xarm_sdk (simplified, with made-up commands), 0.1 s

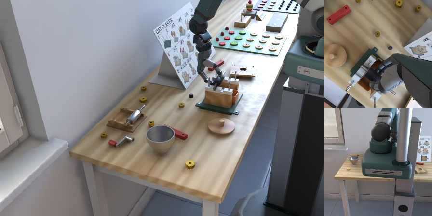R 5 -386 105, 0 82 -58, 8 -58 -81, 24, tips 15 27 124, 21 66 125, 3 66 125. Base. Camera 1256 140 849, -70 -46 -54, -52 86 -5
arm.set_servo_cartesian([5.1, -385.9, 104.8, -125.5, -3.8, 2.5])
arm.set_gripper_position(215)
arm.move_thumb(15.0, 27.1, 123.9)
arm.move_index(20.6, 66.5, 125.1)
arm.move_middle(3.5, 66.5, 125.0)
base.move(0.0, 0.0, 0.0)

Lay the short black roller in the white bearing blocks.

arm.set_servo_cartesian([5.3, -385.5, 95.9, -125.5, -3.8, 2.5])
arm.set_gripper_position(87)
arm.move_thumb(16.3, 41.6, 119.2)
arm.move_index(20.3, 55.4, 122.0)
arm.move_middle(3.8, 60.6, 123.0)
base.move(0.2, 0.0, 0.0)
